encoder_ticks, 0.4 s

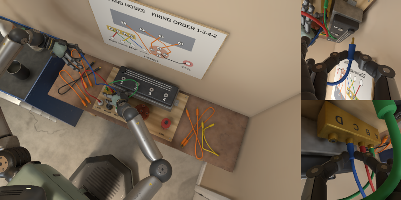R joints 80 11 -89 84 -44 -14 6, 613 183 100, 33 61 -72, -84 53 6, 4, tips 0 -11 142, 23 77 145, 0 11 145, -23 78 145. L joints 105 71 -94 74 -65 42 -35, 628 416 275, 41 -67 -62, 81 57 -8, 5, tips 0 13 144, 23 -78 145, 0 -10 146, -23 -78 145. Torso joints 701. Base. Camera 404 -226 1309, 23 18 -96, 61 -79 0
2961,2176,1039,3000,1550,1886,2120,4,0,-11,142,23,77,145,0,11,145,-23,78,145,3237,2859,983,2895,1313,2523,1650,5,0,13,144,23,-78,145,0,-10,146,-23,-78,145,701,0,0,2048

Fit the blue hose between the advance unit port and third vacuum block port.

2963,2172,1039,2999,1538,1884,2126,0,0,25,116,23,77,145,0,-40,97,-23,78,146,3239,2859,983,2895,1311,2523,1650,0,0,-23,122,23,-79,145,0,43,83,-23,-78,145,700,0,0,2048
